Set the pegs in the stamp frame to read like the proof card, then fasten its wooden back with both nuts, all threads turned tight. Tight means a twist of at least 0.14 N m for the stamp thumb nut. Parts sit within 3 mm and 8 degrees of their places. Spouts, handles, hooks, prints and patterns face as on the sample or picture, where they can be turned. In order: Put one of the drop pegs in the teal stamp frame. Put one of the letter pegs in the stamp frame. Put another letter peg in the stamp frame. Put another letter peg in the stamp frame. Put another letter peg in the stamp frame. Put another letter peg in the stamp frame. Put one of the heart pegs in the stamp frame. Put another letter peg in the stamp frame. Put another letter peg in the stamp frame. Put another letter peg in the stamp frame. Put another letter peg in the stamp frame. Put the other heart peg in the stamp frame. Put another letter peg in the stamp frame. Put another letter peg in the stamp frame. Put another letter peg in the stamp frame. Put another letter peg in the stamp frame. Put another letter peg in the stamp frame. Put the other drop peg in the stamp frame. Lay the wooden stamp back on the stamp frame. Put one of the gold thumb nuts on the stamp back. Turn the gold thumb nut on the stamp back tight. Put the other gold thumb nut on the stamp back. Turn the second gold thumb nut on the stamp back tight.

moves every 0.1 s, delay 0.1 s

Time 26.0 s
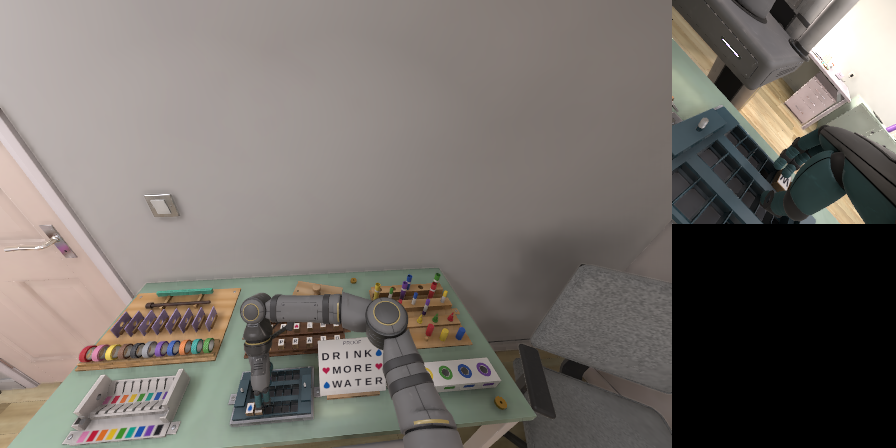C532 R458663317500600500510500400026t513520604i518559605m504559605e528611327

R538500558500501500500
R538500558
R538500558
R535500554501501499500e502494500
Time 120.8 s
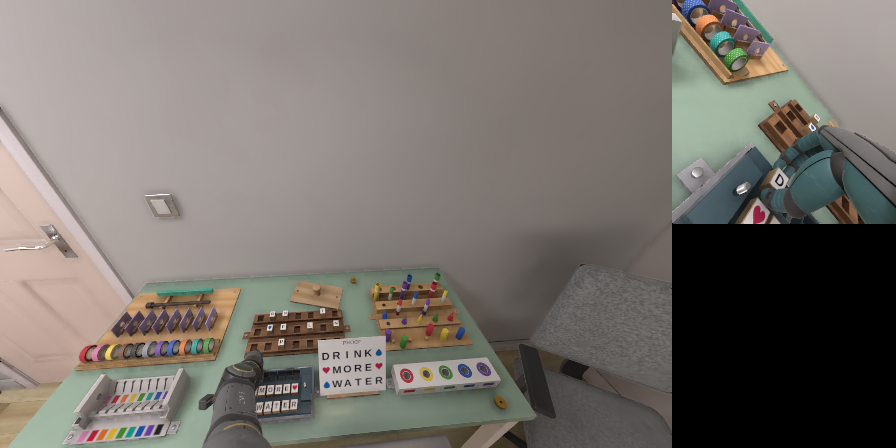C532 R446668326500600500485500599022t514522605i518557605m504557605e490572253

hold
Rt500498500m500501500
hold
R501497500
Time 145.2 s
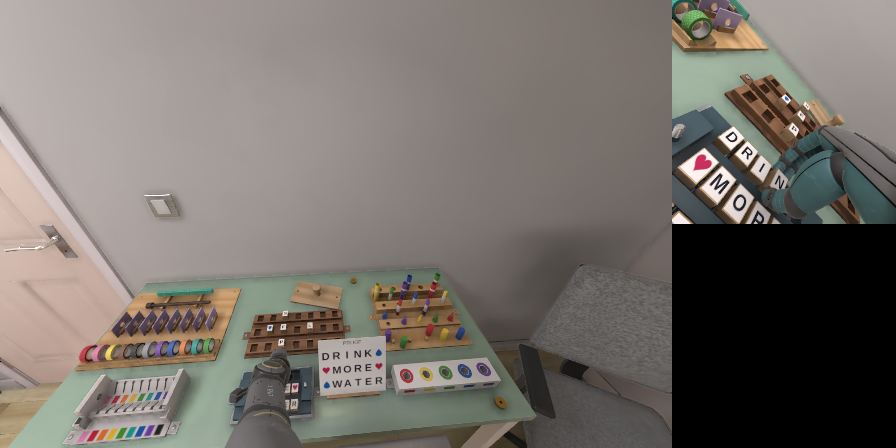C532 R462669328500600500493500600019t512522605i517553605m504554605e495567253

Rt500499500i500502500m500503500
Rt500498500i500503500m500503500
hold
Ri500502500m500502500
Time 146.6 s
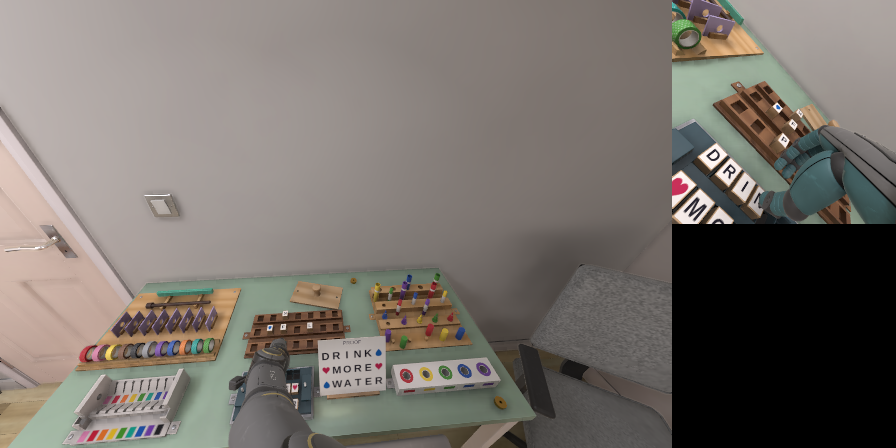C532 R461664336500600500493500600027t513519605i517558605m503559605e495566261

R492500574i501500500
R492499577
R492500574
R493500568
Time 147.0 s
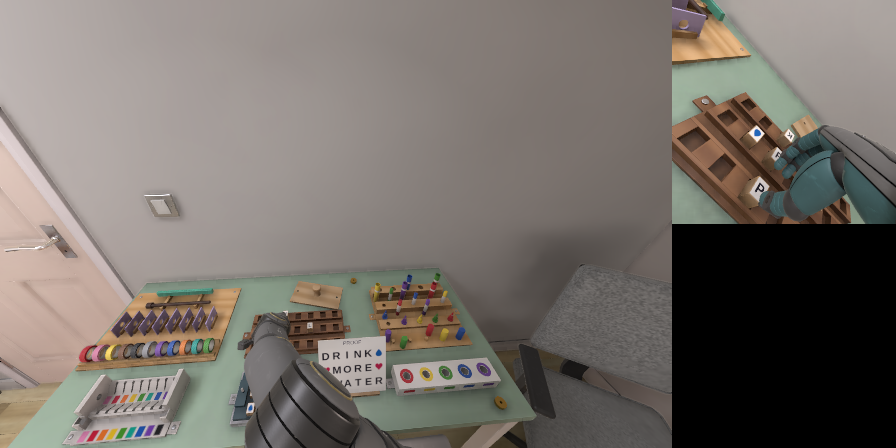C532 R458664355500600499493501600026t513519605i518558605m503559605e493569275

R494505554501499501500
R496511537
R498516521
R500516509
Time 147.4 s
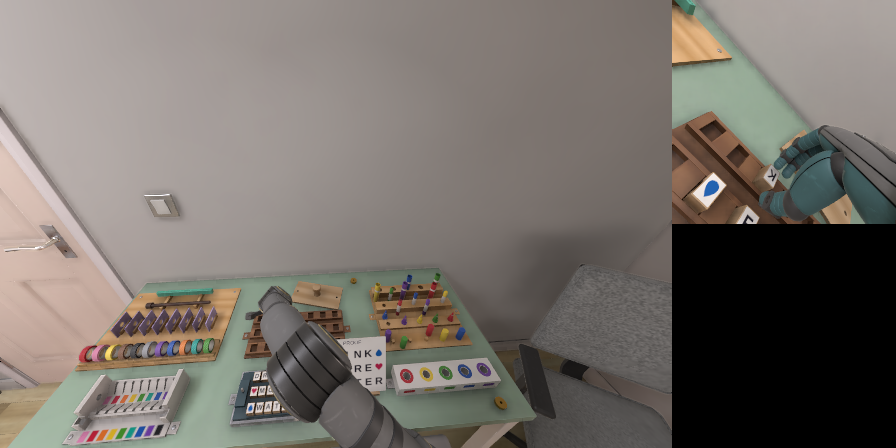C532 R456665374500600500493500600026t513519605i518558605m503559605e492577289

R501513503
hold
R501503500500500500500
hold
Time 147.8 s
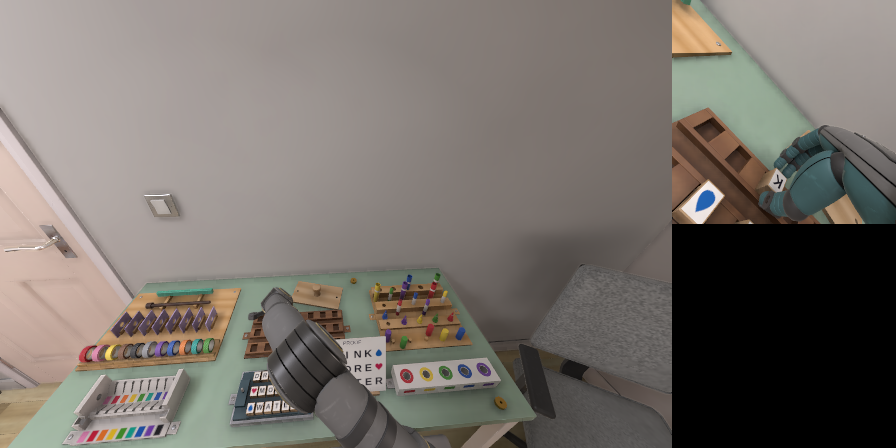C532 R455669376500600500492500600026t513519605i518558605m503559605e491580292

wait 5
R501499500
hold
hold
Rt500505500i500495500m500495500
hold
Rt500505500i500495500m500495500
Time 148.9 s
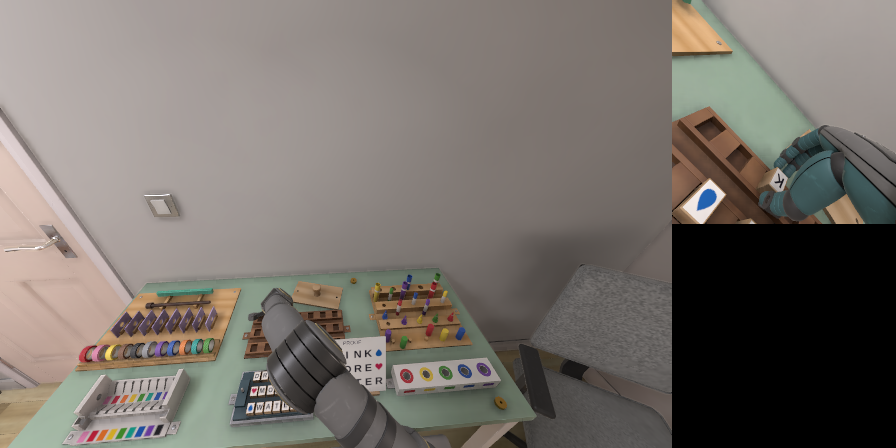C532 R455670376500600500492500600025t513520605i518558605m503558605e491580292

Rt499500500m500495500
Rt500507498i499496499m500498499
Rt501514496i499492497m500497498
Rt502521493i499489496m500495497
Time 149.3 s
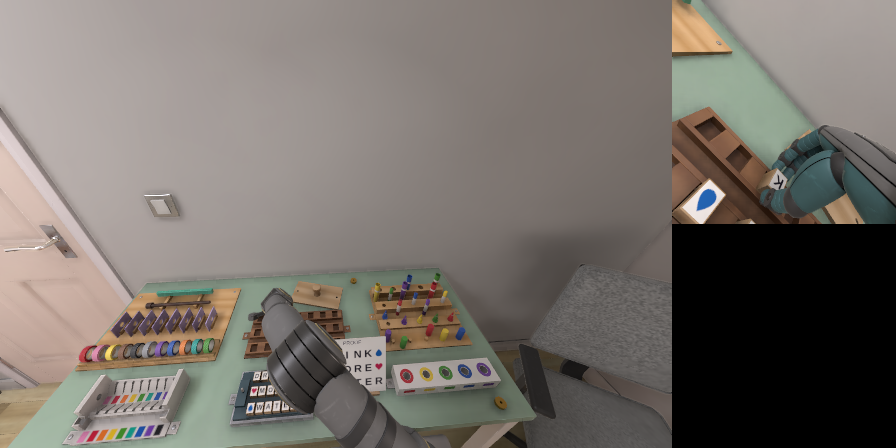C532 R455670376500600500492500600019t513522605i518554605m503553606e491580292

Rt502519494
R501496500i500488496m500494498
R501491500t501518494
R501482500500498500500
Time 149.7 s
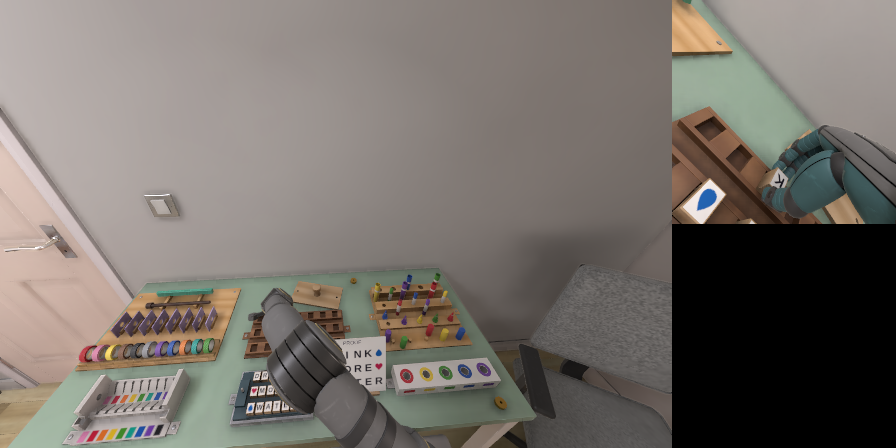C532 R455670376500600500492500600017t513524604i518553605m503554605e491580292

R501473499500494500500
R502473496500485500500
R503479493499473500500
R504488488499461500500
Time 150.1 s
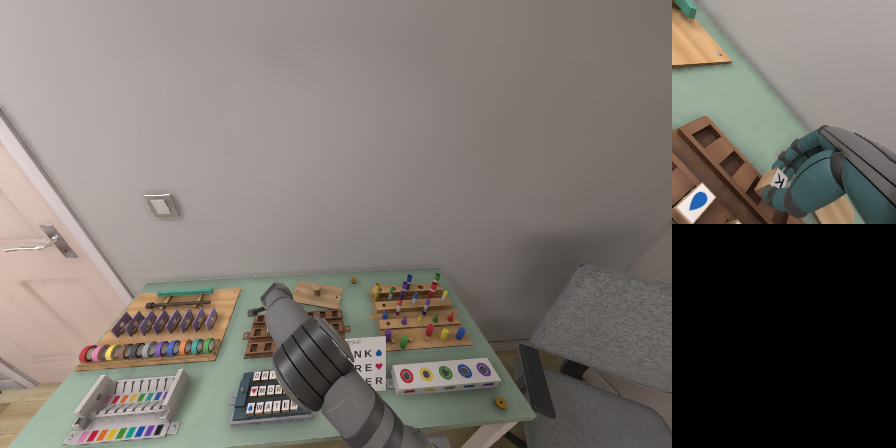C532 R456662375500600500484500599017t513524604i518553605m503554605e497574292

R506494483499452500500
R506496478500448501500
R507496473501446501500
R507495470501445502500
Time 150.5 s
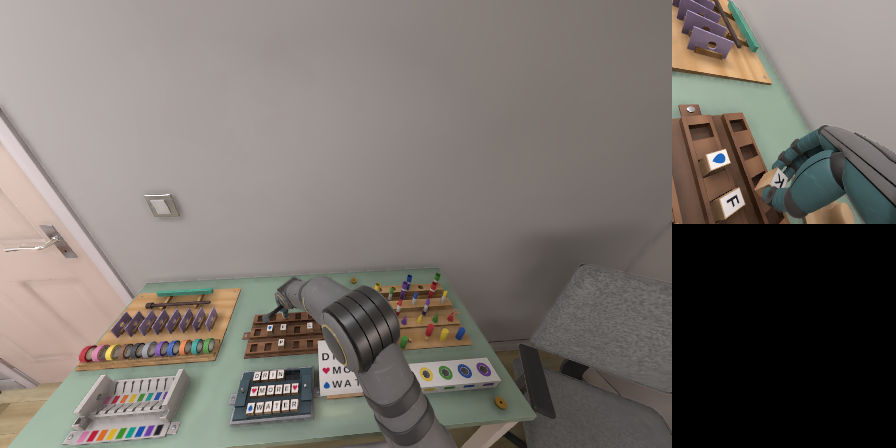C532 R457661370501600499439502579017t513524604i518553605m503554605e518568303

R508494467500445502500
R509494466500445502500
R509494466500446502500
R510496465500446502500
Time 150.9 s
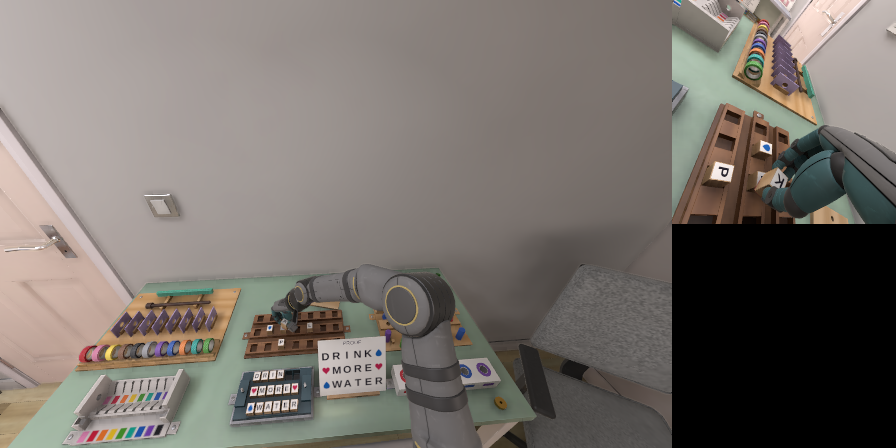C532 R459661361502600500408502538017t513524604i518553605m503554605e535572311

R510497465499445502500
R510499464498445501500
R510499464498445501500
R510500463499446500500
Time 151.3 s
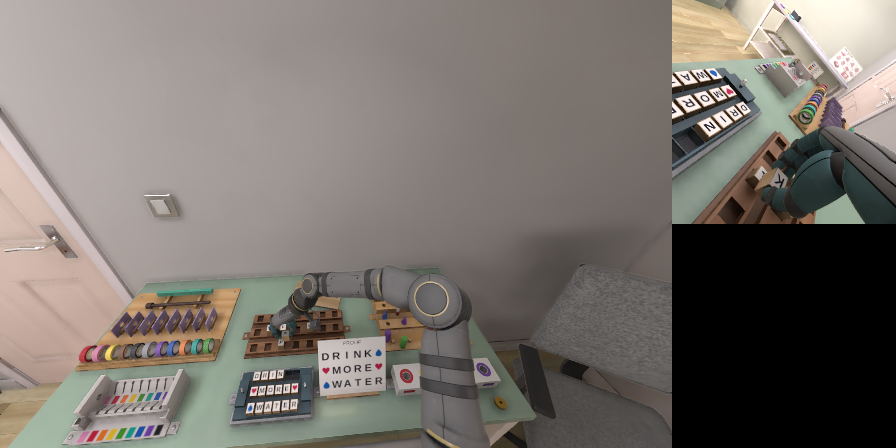C532 R462660350500600501402501480017t513524604i518553605m503554605e547581318

R510500463499446500500
R510500465499446500500e487522512
R509500467499446500500
R508500472499446500500
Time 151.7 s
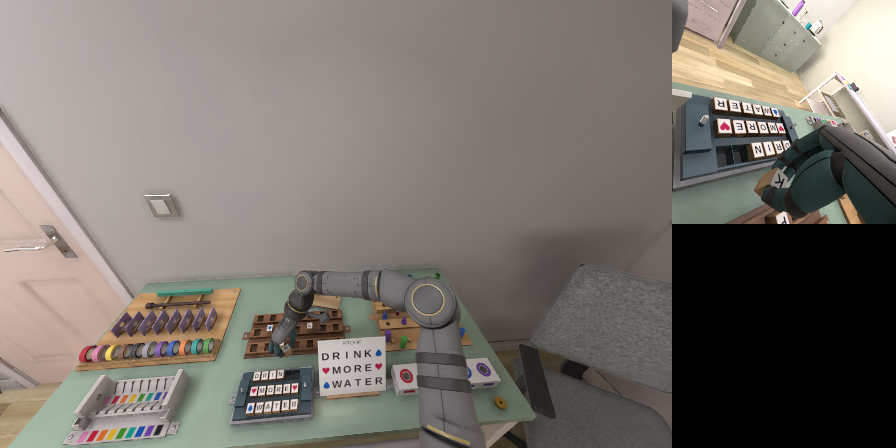C532 R465660338500600501429500429017t513524604i518553605m503554605e546589322

R507500476500446500500
R506501482500450499500
R504503487500457499500
R503505492500469499500
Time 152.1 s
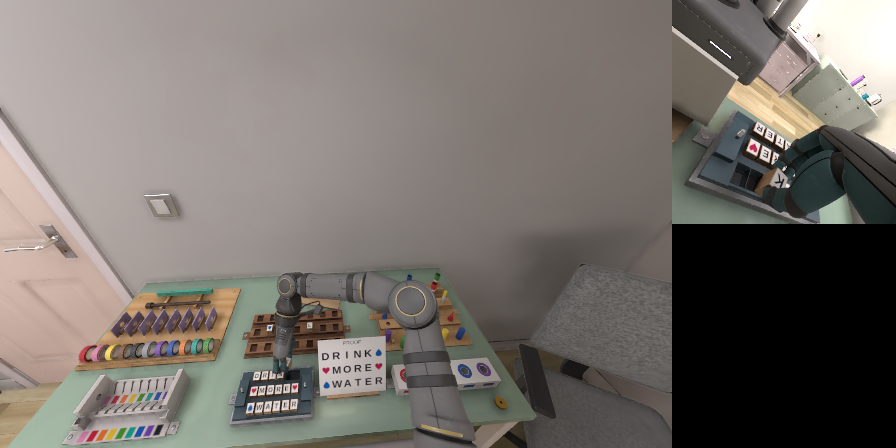C532 R467660329499600500487500401017t513524604i518553605m503554605e536594324

R502508495
R501508498500492500500
hold
hold
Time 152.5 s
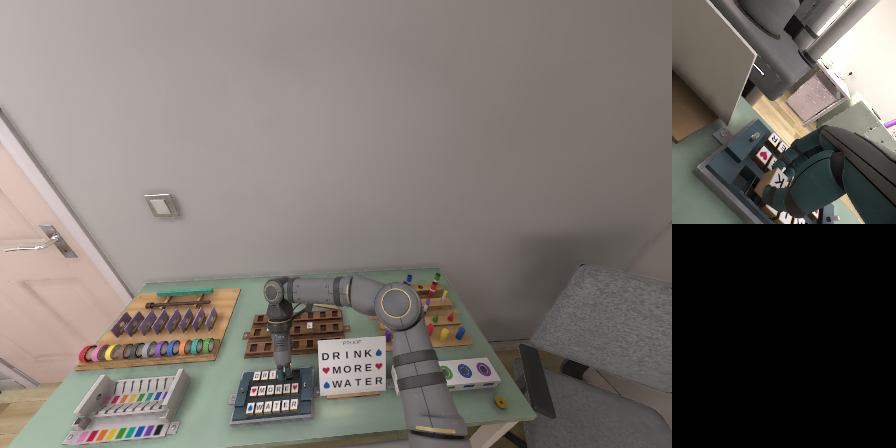C532 R468662328500600500507500400017t513524604i518553605m503554605e533595325

hold
R501500500
hold
R501500500
R500503499
R500507499
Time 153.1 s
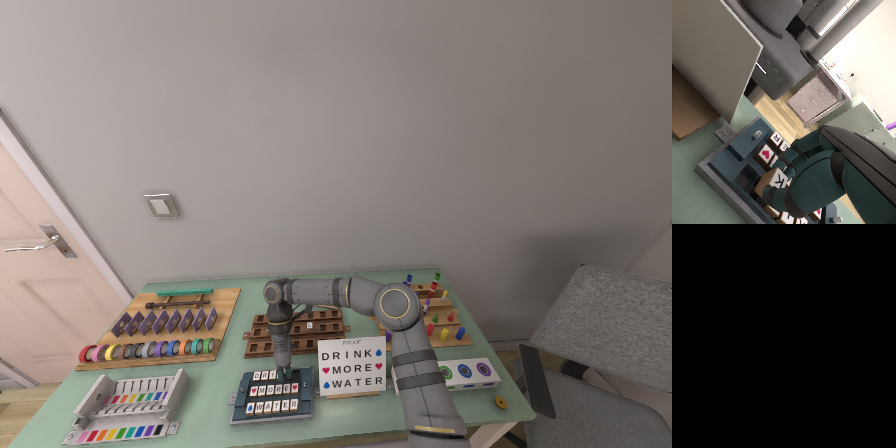C532 R468663328500600500508500400017t513524604i518553605m503554605e533596325

R500508499500499500500
R500508499
R500506500
R501506500
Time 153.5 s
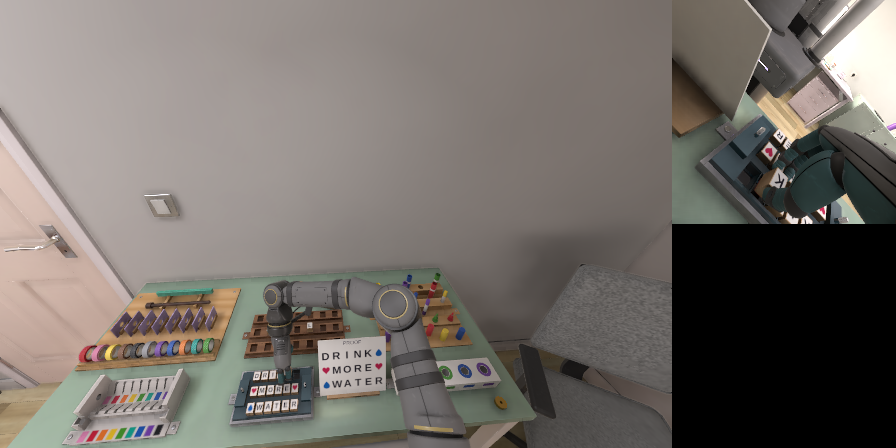C532 R468665327500600500509500400017t513524604i518553605m503554605e532597325

R501506500
R501506500
R500505500
R500504500
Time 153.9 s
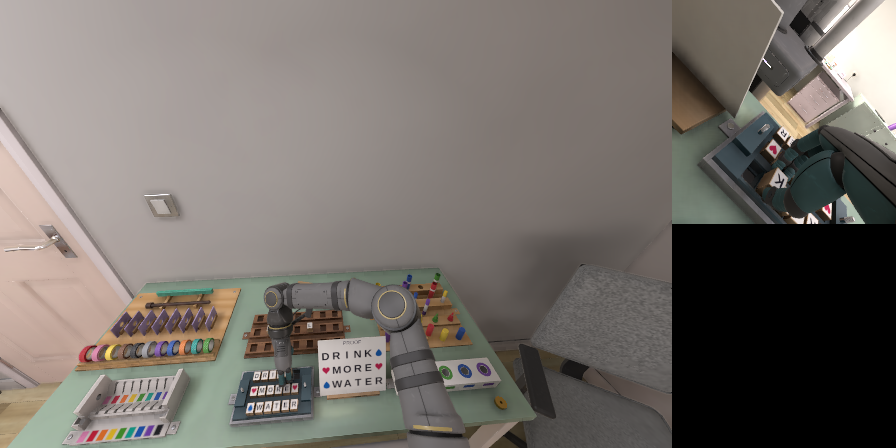C532 R468667328500600500509500400017t513524604i518553605m503554605e532598325

hold
hold
hold
Rt503518494m501493497
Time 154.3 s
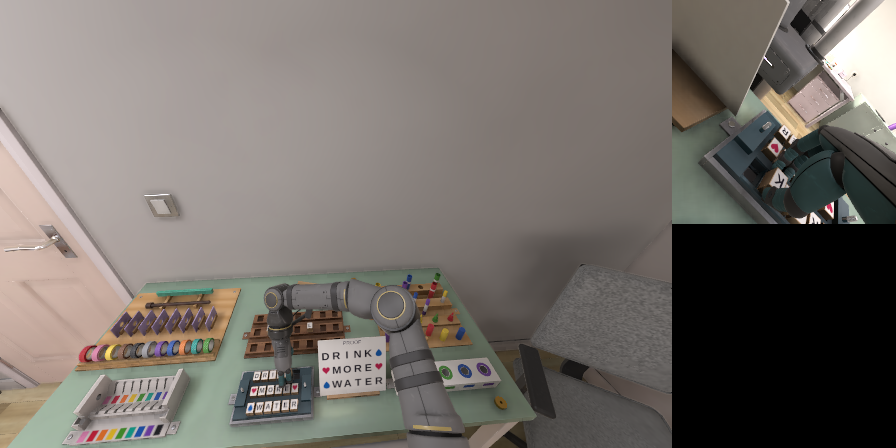C532 R467668328500600500509500400017t513524604i518553605m503554605e531598325

hold
Rt501509498i499494499m500497499
Rt499500500i499500500m499500500
Rt499499500i500501500m499501500
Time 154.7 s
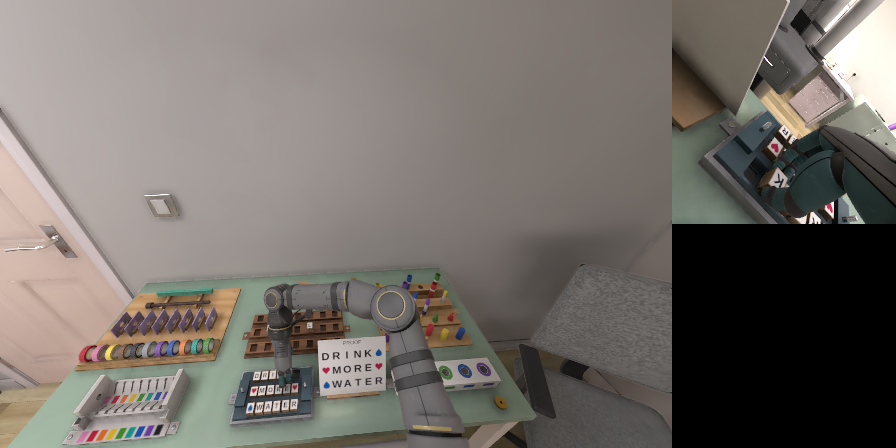C532 R468668328500600500509500400018t514523605i518554605m503554605e532598325

Rt499499500i501502500m500502500
Rt499499499i501502499m500503500
Rt500498500i500503500m500504501
Rm500505501
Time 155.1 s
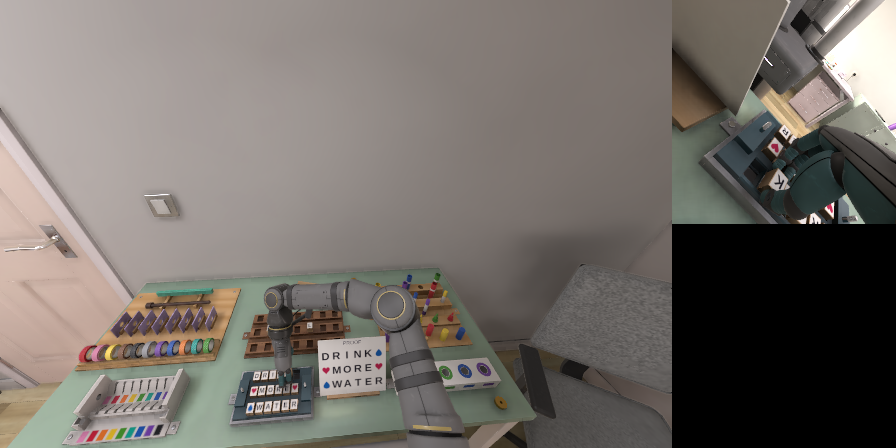C532 R467668328500600500509500400021t513521604i519556605m503554604e531598325

Rt500499500m500505501
R501497499m500506501
R501491499
R501483500500504500500m500505501
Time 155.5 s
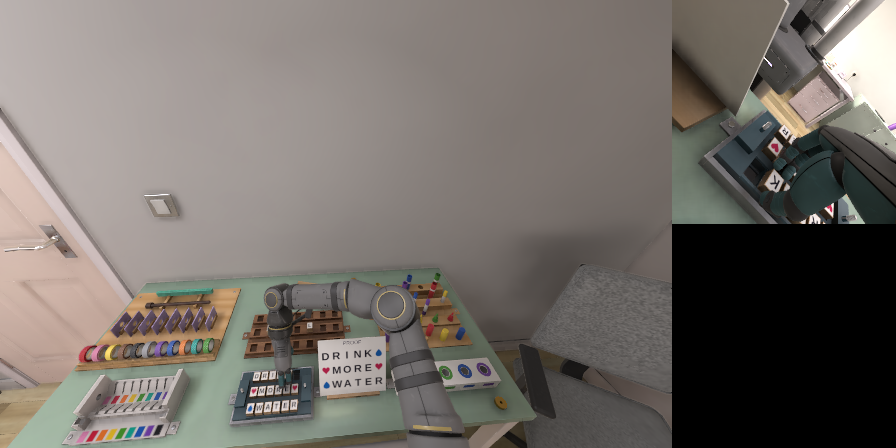C532 R468667327500600500509500400026t513520604i518558605m503558605e532598325

R500476502500510500500
R498476504500522500500m500499500
R497483507500534500500i500501500e524489497
R494490510499545500500
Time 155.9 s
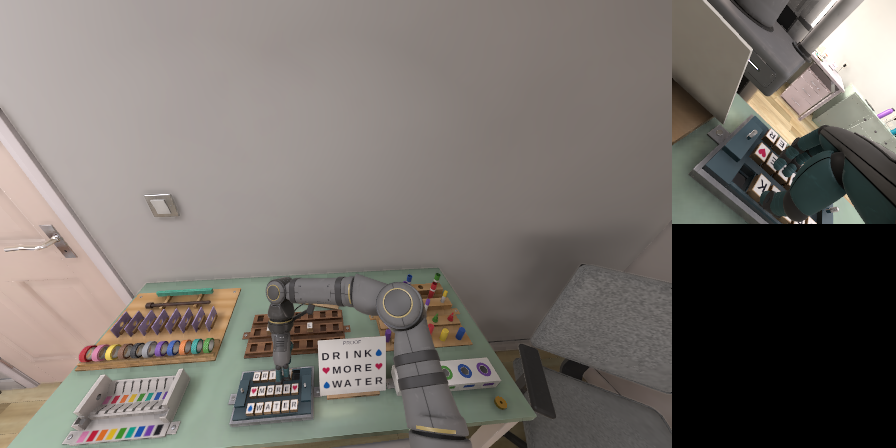C532 R467661328500600500496500400026t513520604i518558605m503560605e534595325

R492496514499551500500
R490498518499554500500
R488499521500555500500
R486499524500555501500
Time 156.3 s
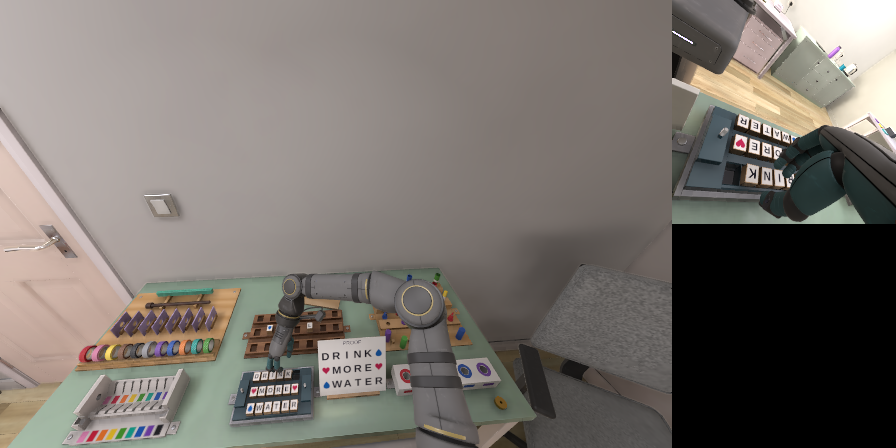C532 R464660332501600500445500417026t513520604i518558605m503559605e542591323

R484499526500555501500
R484500528500555501500
R483500529500555500500
R483500529500555500500
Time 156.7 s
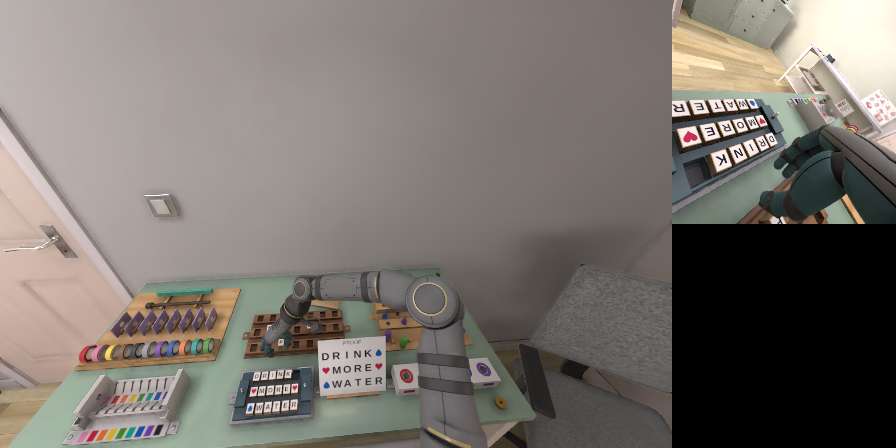C532 R459660340501600499407500463026t513520604i518559605m503559605e546584319

R483500528501555500500
R483500528501555500500
R483500528501555500500
R483499527501554500500
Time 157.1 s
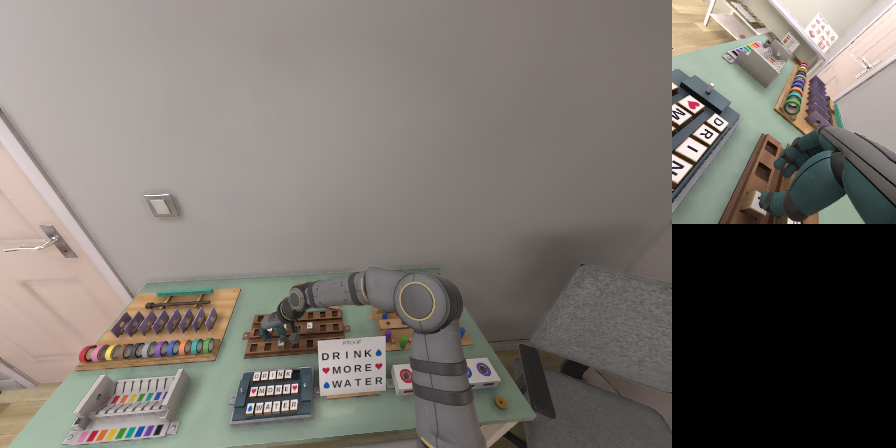C532 R454661349501600499402502522026t513520604i518559605m503559605e538574313

R484497527502554500500
R485495525502553501500e425489450
R486494522502553501500e428500449
R488496518502552501500
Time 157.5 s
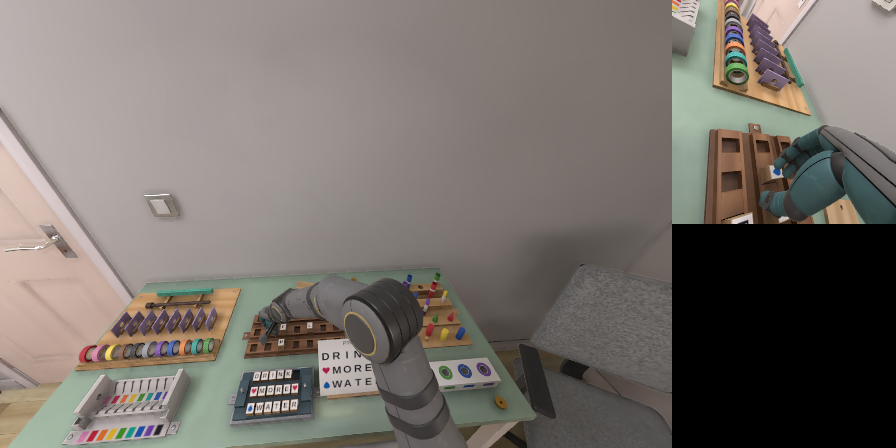C532 R449661357501600498431502572026t513520604i518559605m503559605e516566300

R490502515502551499500
R492508511503546499500
R495516507503535499500
R497521504503523499500
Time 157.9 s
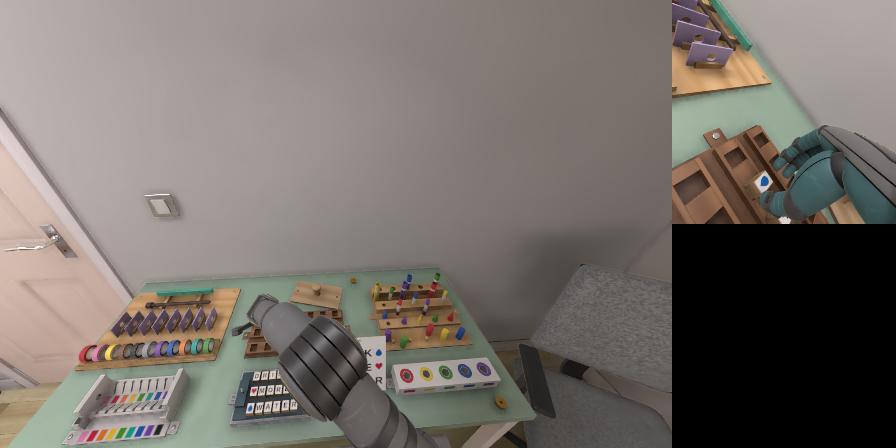C532 R446663362499600498478502597026t513520604i518559605m503559605e497571287

R499520502
R500516501501505499500
hold
hold
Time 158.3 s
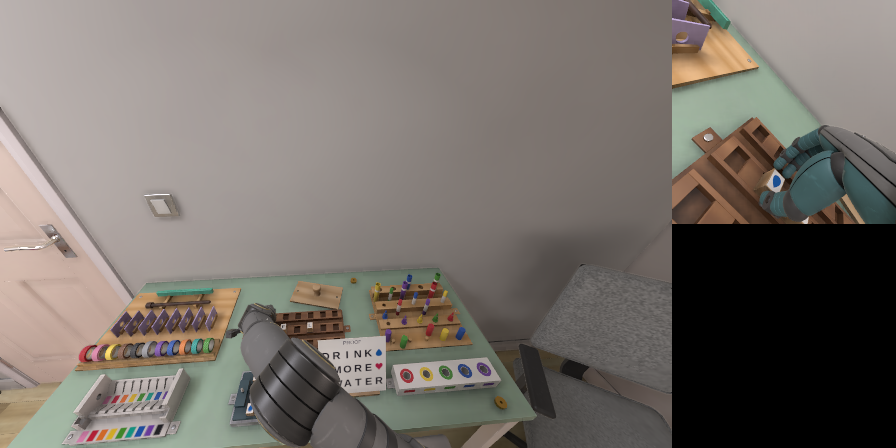C532 R446669362500600500492500600026t513520604i518559605m503559605e488578284

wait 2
Rt500501500i500498500m500498500
Rt500504500i500495500m500495500
Rm500495500
Rt500504500i500495500m500495500
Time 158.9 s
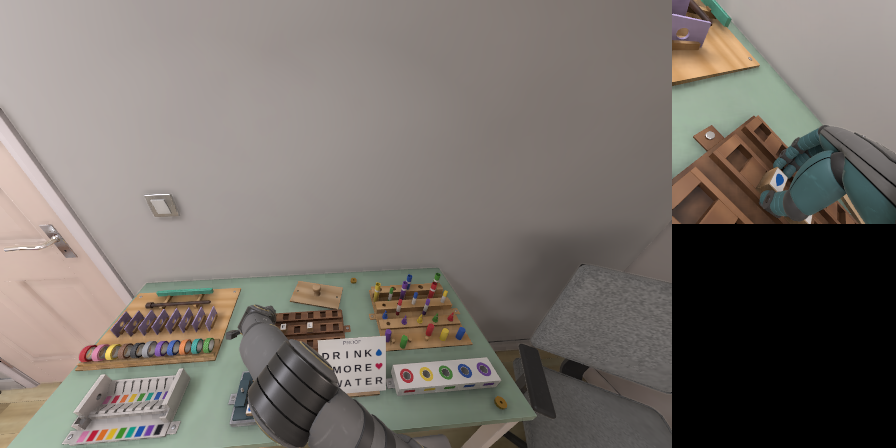C532 R446669362500600500492500600023t513521604i518557605m503557605e488578283

Rt500499500i500499500m500494500
Rt500505499i499497499m500498499
Rt501512497i499493498m501497498
Rt501520494i499489496m501495497
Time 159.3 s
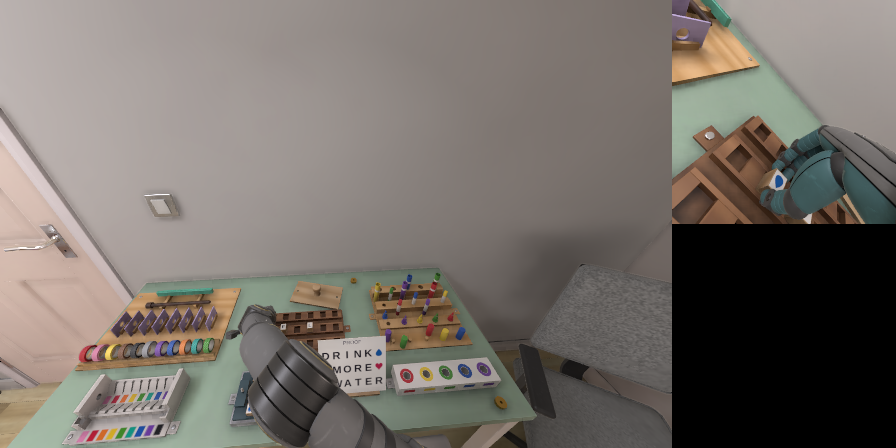C532 R446669362500600500492500600019t513521605i518554605m503553606e488578283

Ri500489496
R501495500i500487496m500493498
R501489500
R501480500500497500500t502518494i499488496
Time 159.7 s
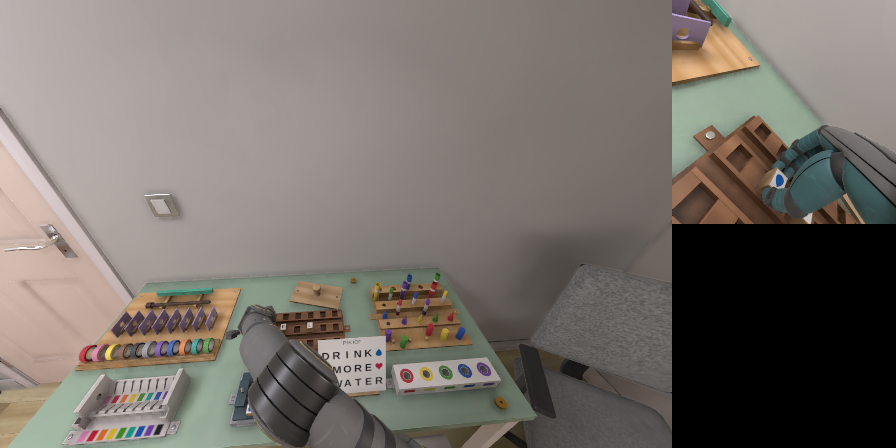C532 R446669362500600500492500600017t513524604i518553605m504554605e488578283

R502473499500493500500m500493497
R504474498500481500500
R506481495499469500500
R509490492499458500500
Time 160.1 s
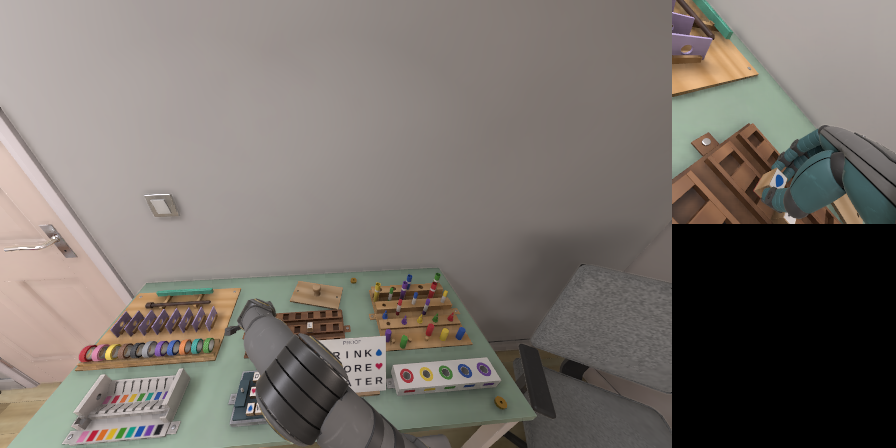C532 R446662362500600500486500599017t513524604i518553605m503553605e492573283

R510495488499452501500
R513497485500449501500
R515497482500448501500e574493547
R517496479500448501500e578504547
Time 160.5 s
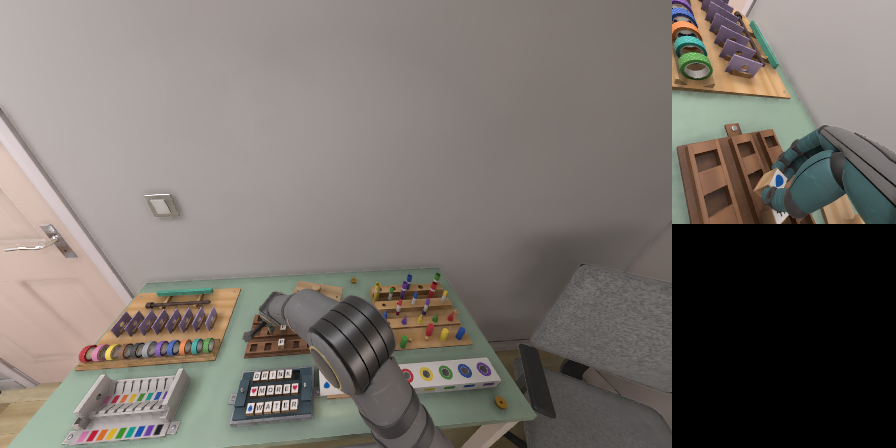C532 R449661358501600499442502581017t513524604i518553605m503553605e508566294

R518495477500447502500e579514545
R520495475500446502500
R521494475500446503500
R521495475499445503500
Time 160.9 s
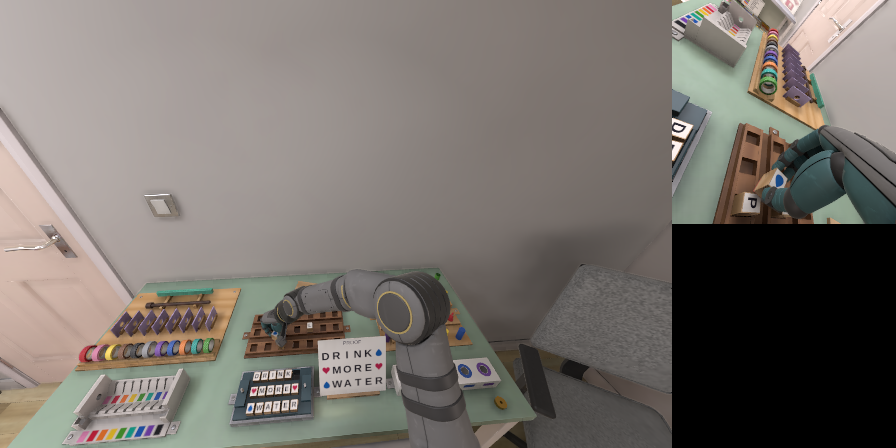C532 R454661351502600500407502537017t513524604i518553605m503553605e531568307

R522496475499446502500
R522497474499445501500
R523498474499445501500
R522499473499445501500
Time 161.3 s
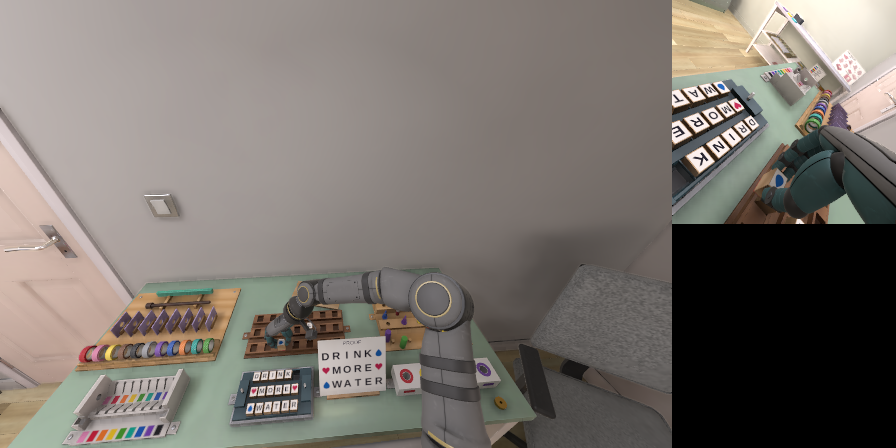C532 R461660343501600501402501479017t513524604i518553605m503553605e547579316

R522500474498446500500
R521501475499446500500
R519501477499446499500
R516500480499445499500
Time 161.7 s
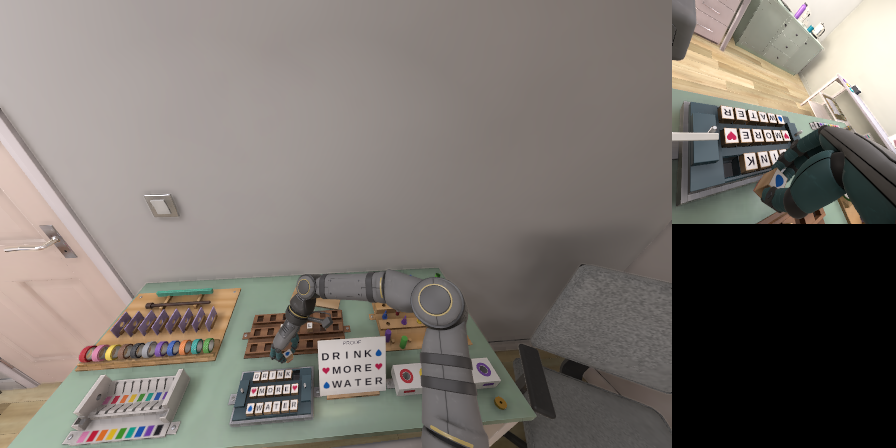C532 R468660334499600501436500423017t513524604i518553605m503553605e548589321

R514500484499446499500
R511501488499451499500
R508503491499459499500
R505506494499471499500
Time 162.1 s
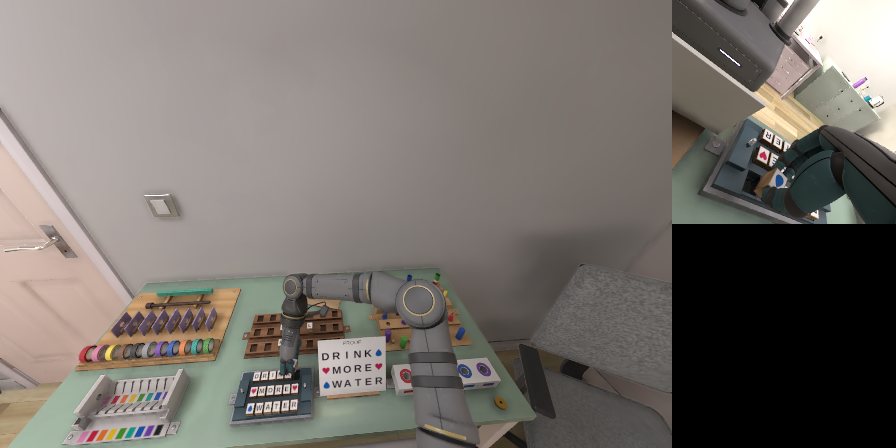C532 R472660329500600500481500402017t513524604i518553605m503553605e542592323

R503509497500483500500
R502508499500492500500
hold
hold
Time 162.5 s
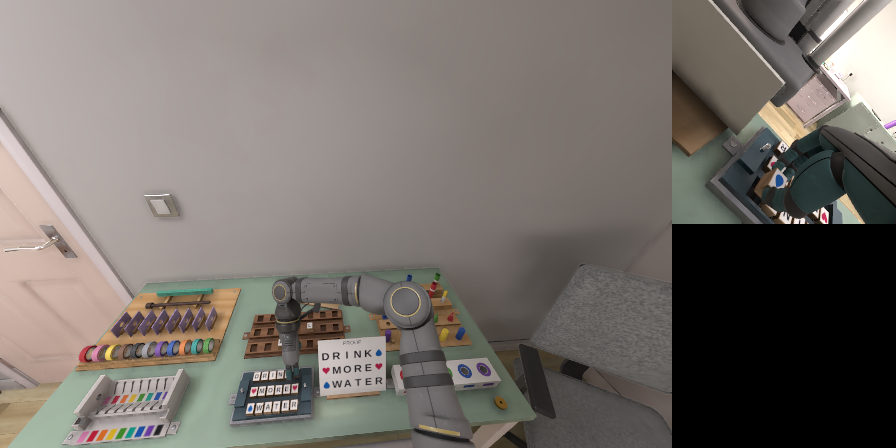C532 R473662328500600500507500400017t513524604i518553605m503553605e537594324

hold
R500501500
R500503499
R500506499500499500500
